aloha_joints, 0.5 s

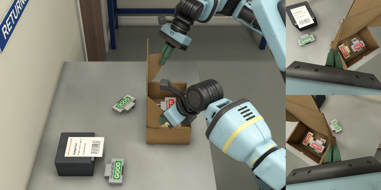R joints 140 43 -82 97 93 -73 19, 610 -149 159, 46 37 -81, 62 -78 0, 2. L joints 153 41 -98 95 -77 65 17, 612 139 165, 45 -37 -82, -64 -77 0, 2. Torso joints 295. Base. Camera 660 844 935, 1 -72 -69, -100 -1 -1
[2.670, 0.710, -1.714, 1.663, -1.345, 1.131, 0.288, 0.02, 2.450, 0.745, -1.426, 1.698, 1.628, -1.279, 0.335, 0.02, 0.295, 0.000, 0.000, 0.000]

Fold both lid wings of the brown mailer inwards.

[2.657, 0.573, -1.660, 1.896, -1.820, 1.366, 1.268, 0.00, 2.563, 0.603, -1.569, 1.929, 1.246, -1.439, 1.270, 0.00, 0.295, 0.000, 0.000, 0.000]
